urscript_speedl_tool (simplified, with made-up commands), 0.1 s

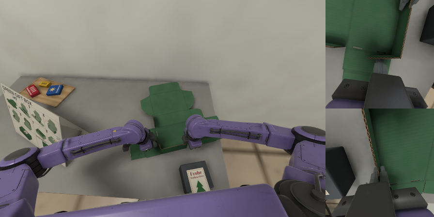R 138 680 251, 0 100 0, -24 0 97, 7. L -44 671 249, 36 93 9, 25 0 -97, 0. Base. Head -7 54. Camera 720, 0 81 58, 100 0 0

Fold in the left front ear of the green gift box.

right: speedl(in_tool([0.000, 0.000, 0.000, 0.00, 0.00, 0.00]), a=5)
right: rq_move(255)
left: speedl(in_tool([0.119, 0.017, 0.040, -0.01, -0.12, 0.01]), a=5)
left: rq_move(255)
set_base([0.000, 0.000, 0.00])
set_head([0.00, 0.00])
